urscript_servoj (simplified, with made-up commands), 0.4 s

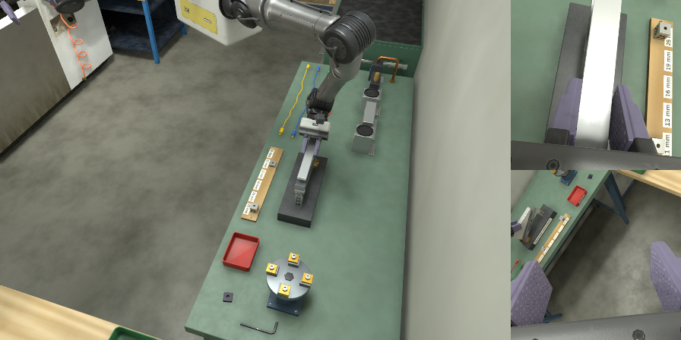R joints 83 17 -43 79 -83 86 -8, 593 -13 600, 5 79 -61, 94 -25 -25, 94. L joints -19 101 -86 128 -56 -76 -16, 87 554 153, 66 37 -65, 50 -87 0, 28. Torso joints 523. Base. Camera 849 1121 1026, -47 -51 -72, -73 68 -1
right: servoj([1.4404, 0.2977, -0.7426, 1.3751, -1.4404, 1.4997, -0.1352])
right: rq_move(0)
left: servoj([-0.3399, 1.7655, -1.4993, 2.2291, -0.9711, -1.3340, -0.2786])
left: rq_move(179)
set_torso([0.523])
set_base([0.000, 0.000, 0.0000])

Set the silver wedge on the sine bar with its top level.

left: servoj([-0.3402, 1.7507, -1.4984, 2.2155, -0.9719, -1.3334, -0.2799])
left: rq_move(212)
set_base([0.000, 0.000, 0.0002])
